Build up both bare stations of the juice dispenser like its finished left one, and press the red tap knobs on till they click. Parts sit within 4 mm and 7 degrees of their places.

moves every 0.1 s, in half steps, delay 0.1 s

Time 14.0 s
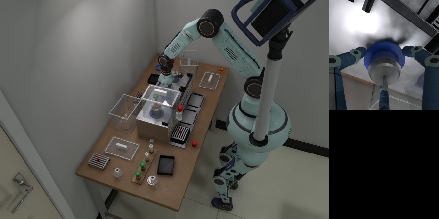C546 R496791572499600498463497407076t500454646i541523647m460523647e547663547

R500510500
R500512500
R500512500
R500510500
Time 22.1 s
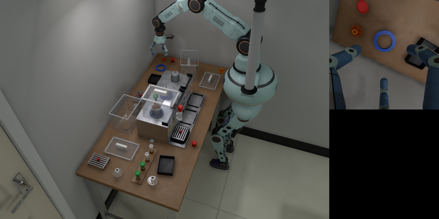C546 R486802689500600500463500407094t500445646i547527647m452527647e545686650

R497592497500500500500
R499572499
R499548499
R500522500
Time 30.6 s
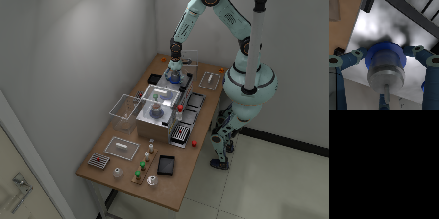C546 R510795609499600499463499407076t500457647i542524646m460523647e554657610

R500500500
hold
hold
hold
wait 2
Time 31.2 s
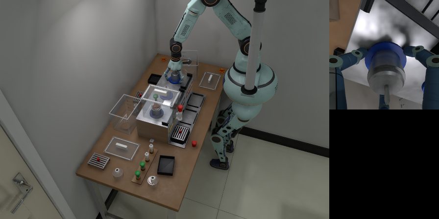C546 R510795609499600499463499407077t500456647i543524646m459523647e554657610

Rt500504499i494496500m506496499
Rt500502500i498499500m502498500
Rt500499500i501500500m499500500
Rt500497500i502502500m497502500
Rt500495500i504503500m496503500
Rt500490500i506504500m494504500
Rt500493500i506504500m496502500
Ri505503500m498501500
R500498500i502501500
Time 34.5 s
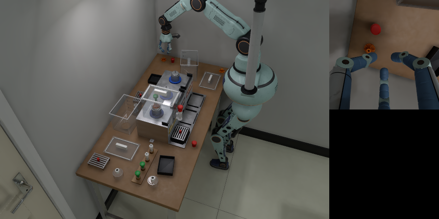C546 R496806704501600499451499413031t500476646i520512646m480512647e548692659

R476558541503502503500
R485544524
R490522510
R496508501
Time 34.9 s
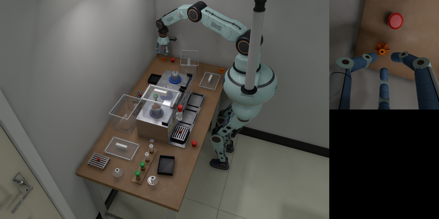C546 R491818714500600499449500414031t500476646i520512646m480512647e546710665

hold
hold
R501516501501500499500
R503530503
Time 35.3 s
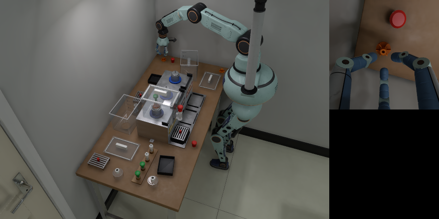C546 R490819714500600500449500414031t500476646i520512646m480512647e546711665

R501538501
R501538501500498500500t500504500i497498500m503498500
R500534500t500503499i496498498m504497498
R500528500t500503500i498498500m502499500
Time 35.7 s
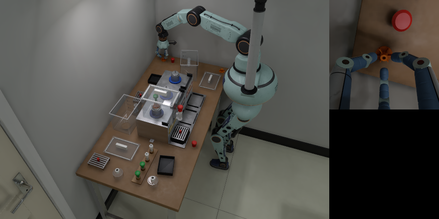C546 R491827715501600500450500414030t500477646i520512646m480511647e545718666

R500516500t500502499i497498499m503498499
Rt500501501i500500501m500500501
Rt500502499i497499499m503498499
Rt500503501i498499501m503499501
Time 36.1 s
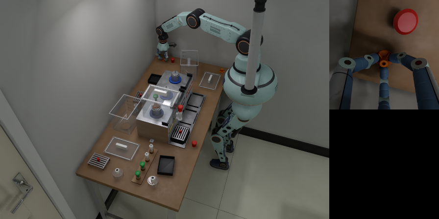C546 R491831715501600500450500413023t500480646i517510646m483509646e545721666

Rt500504500i498499500m502499500
Rt500503499i497498498m504498498
Rt500504500i497498500m503498500
Rt500504501m503498501
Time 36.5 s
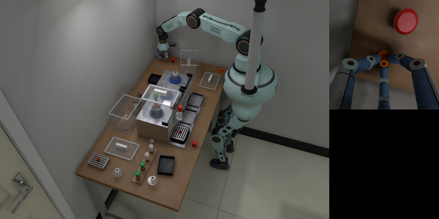C546 R491831715501600500450501413015t500484646i514508645m487508645e545721666

Rt500503501
Rt500500499i499499499m501499499
Rt500503497i495497497m505497496
Rt500507496i491495495m509494494
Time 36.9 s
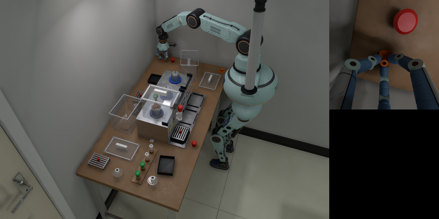C546 R491830715501600500450501413013t500485647i513508646m488507647e545721666

Rt500508496i491495495m509495494
Rm509495495
hold
hold
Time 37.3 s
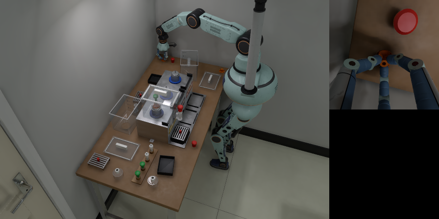C546 R491831715501600500450501413011t500487646i512507645m489507645e545721666

R501476493500502500500
R503450483
R506430463500504500500
R511422441500506500500
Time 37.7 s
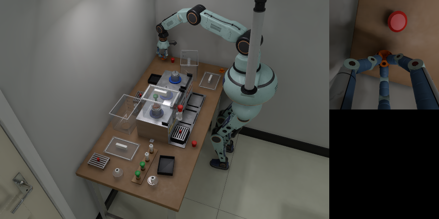C546 R491823712500600500449501414011t500487646i512507645m489507645e545714665

R513422425500506500500
R515428417499508499500
R514434412499510499500
R514436412499510499500
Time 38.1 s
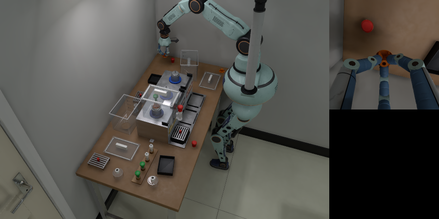C546 R494807695500600501444501417011t500487646i512507645m489507645e547691656

R517436409499508499500
R515438408499508499500
R515442408499510499500
R517444407499510499500
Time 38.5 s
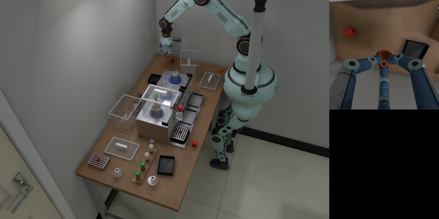C546 R498793675500600501438501421011t500487646i512507645m489507645e551672644

R517444407499510499500
R515446405497510500500
R515448402497510500500
R517452404499510499500
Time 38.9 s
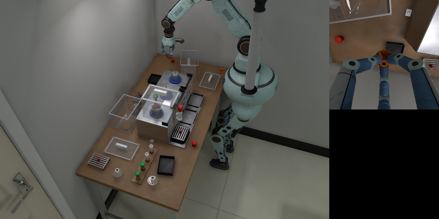C546 R501781655500600501432500426011t500487646i512507645m489507645e557659631

R515454402499510499500
R515456400499510499500
R517460398499510499500
R517466401499510499500
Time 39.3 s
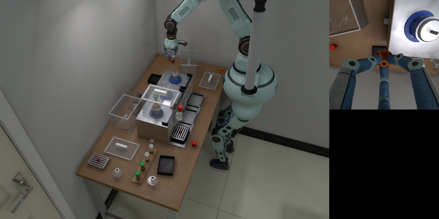C546 R505771633500600501427501432011t500487646i512507645m489507645e565649619

R515478402497510500500
R514494409497508500500
R511510432499506499500
R506518458499504499500
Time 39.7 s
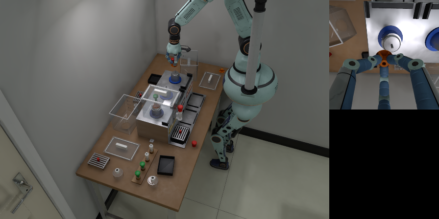C546 R509767614500600501423501436011t500487646i512507645m489507645e571645611

R503514480
hold
hold
Rt500506497m507495496
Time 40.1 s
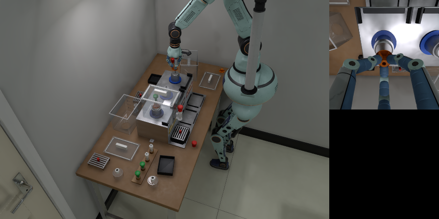C546 R509770608501600500422501438011t500487646i512507645m489507645e570645609

hold
R500504500500502500500
R503508500499502499500
R504510501
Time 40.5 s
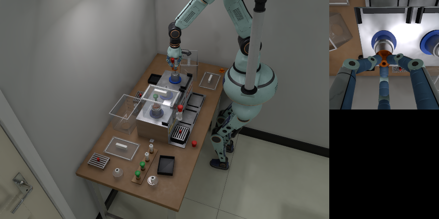C546 R510770608501600500421501438011t500486646i512507645m489506645e570646609

R501512501499502499500
R500512500
R500510500
R500510500
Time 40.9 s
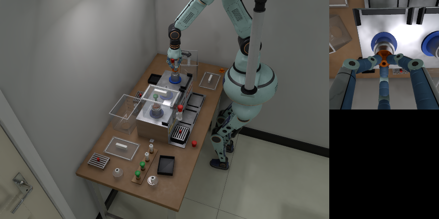C546 R510773609502600499421501439011t500486646i512507645m489506645e568647609

R500512500
R500512500
R500510500
R500510500
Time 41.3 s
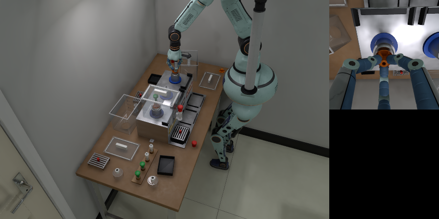C546 R510775609502600499421501439011t500486646i512507645m489506645e566648609

R500512500
R501512499
R501510499
R500510500
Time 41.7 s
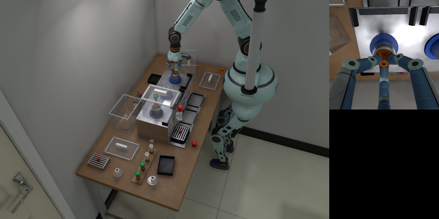C546 R510778609502600499421501439011t500486646i512507645m489506645e565649609

R500508500
R500500500
hold
hold
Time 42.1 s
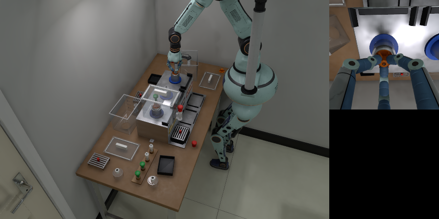C546 R510778608502600499421501439011t500486645i512507645m489506645e564649609

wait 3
Rt500505498i494496497m506496497
Rt500502499i498499499m502499499
Rt500499500i501500500m499500500
Rt500497500i503502500m497501500
Rt500495500i504502500m496502500
Rt500492500i507504500m493504500
Rt500493501i505503501m493504501
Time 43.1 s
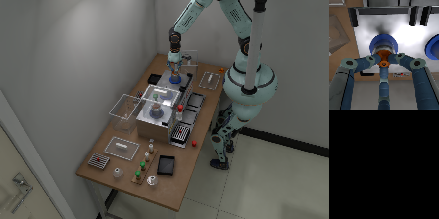C546 R510778609502600499421501439018t500482646i515509645m485508645e564649609

Rt500496501i504502501m496503501
R500496500
R499478501500498500500
R497456506t500502500i499499501m501499501
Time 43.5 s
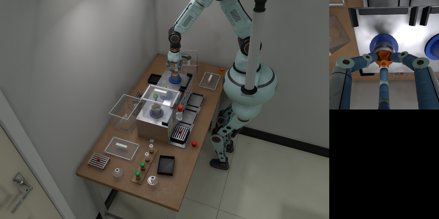C546 R510778609502600499421501439029t500477647i519511646m480511646e564649609

R493448516500494500500t500507497i493496497m508496497
R485450527500488500500t500502500i499499500m501499500
R472472545500480500500
R463496562501472501500
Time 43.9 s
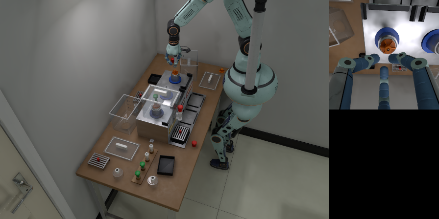C546 R507767613502600499425500433022t500481646i516509645m484509645e570645610

R458518571501468501500i501501501
R456530575500466503500
R458540574500468503500
R458548574501468501500
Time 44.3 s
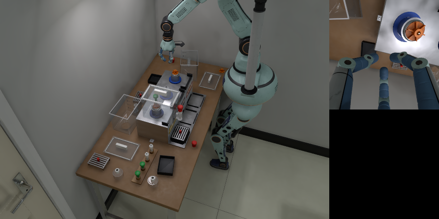C546 R498771629501600499444499417026t500479647i518510646m482510646e563650616

R458556571501468501500
R458562571501472501500
R461570565501478501500
R465578561503486503500
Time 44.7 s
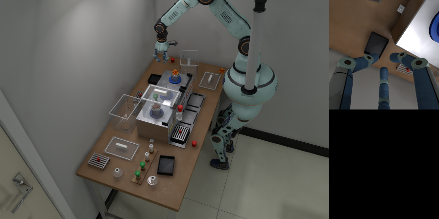C546 R490782643501600499462499408026t500479647i518510647m482510646e552662625

R468588555503492503500
R472592545
R479594535
R485588524
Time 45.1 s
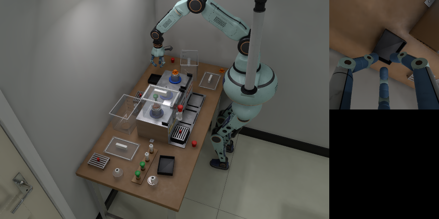C546 R482803656500600500469500405026t500479647i518510647m482510646e541678633

R490570516
R493550510
R497526503
R500508500500500500500
